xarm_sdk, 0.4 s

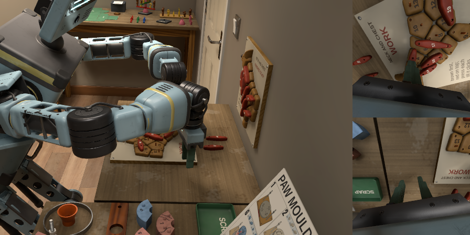R 564 -250 82, 1 1 -100, -23 97 1, 34. L 520 -16 55, 0 -1 -100, -84 54 0, 0. Camera 464 -1131 695, 6 88 -47, 100 -4 6
right.set_servo_cartesian([564.3, -250.2, 82.2, 179.7, 0.6, -166.6])
right.set_gripper_position(263)
left.set_servo_cartesian([519.8, -16.0, 55.2, -179.7, -0.2, -122.8])
left.set_gripper_position(0)

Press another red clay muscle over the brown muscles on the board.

right.set_servo_cartesian([564.8, -250.3, 81.7, 179.7, 0.5, -166.6])
left.set_servo_cartesian([519.9, -15.9, 31.6, -180.0, -0.3, -122.8])
